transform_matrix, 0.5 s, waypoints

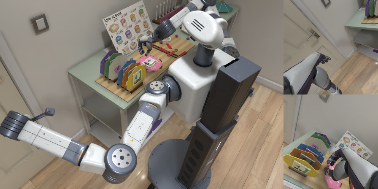R 419 30 226, 7 3 -100, 97 24 8, 13, tips 15 33 124, 24 60 125, 6 61 125, -10 40 65, -21 39 60. L 228 702 224, 0 0 -100, -100 0 0, 96, tips 15 12 123, 21 -106 124, 4 -106 125, -13 -107 122, -28 -104 102. Base. Camera -374 631 925, 55 -41 -72, -58 -81 1
right matrix: -0.246 0.967 0.071 0.419 0.969 0.244 0.034 0.030 0.016 0.077 -0.997 0.226; gripper: 0.013; thumb: 0.015 0.033 0.124; index: 0.024 0.060 0.125; middle: 0.006 0.061 0.125; ring: -0.010 0.040 0.065; little: -0.021 0.039 0.060
left matrix: 0.001 -1.000 0.000 0.228 -1.000 -0.001 0.001 0.702 -0.001 0.000 -1.000 0.224; gripper: 0.096; thumb: 0.015 0.012 0.123; index: 0.021 -0.106 0.124; middle: 0.004 -0.106 0.125; ring: -0.013 -0.107 0.122; little: -0.028 -0.104 0.102
base: 0.000 0.000 0.000

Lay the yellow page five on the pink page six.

right matrix: -0.254 0.962 0.103 0.391 0.967 0.253 0.025 0.104 -0.002 0.106 -0.994 0.228; index: 0.024 0.061 0.125; ring: -0.010 0.040 0.066
left matrix: 0.000 -1.000 0.000 0.229 -1.000 0.000 0.000 0.703 0.000 0.000 -1.000 0.222
